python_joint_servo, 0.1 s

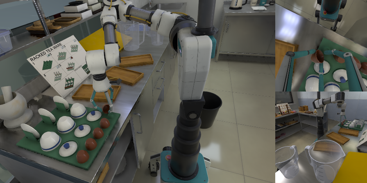R joints 110 24 -114 131 90 -71 33, 421 -7 898, 4 -5 -100, 33 94 -4, 41, tips 0 -30 199, 17 9 197, -27 16 199. Torso joints 338. Base. Camera 147 618 1475, 13 -80 -59, -99 -10 -9
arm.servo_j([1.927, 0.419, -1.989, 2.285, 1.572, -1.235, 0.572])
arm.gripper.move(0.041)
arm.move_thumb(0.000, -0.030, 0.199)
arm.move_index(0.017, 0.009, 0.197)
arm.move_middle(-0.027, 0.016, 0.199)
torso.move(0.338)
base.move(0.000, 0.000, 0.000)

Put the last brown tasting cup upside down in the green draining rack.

arm.servo_j([1.926, 0.410, -1.974, 2.293, 1.589, -1.217, 0.591])
arm.gripper.move(0.026)
arm.move_thumb(0.000, -0.023, 0.198)
arm.move_index(0.016, 0.010, 0.197)
arm.move_middle(-0.019, 0.005, 0.197)
